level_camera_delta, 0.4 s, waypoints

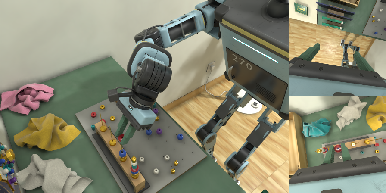R -65 544 370, -42 86 -29, -57 0 82, 23. L 391 390 252, 0 100 0, -57 0 82, 110. Base. Camera 743, 0 72 70, 100 0 0

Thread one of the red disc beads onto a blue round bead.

R495525495500500500490 L500500500 B500499500
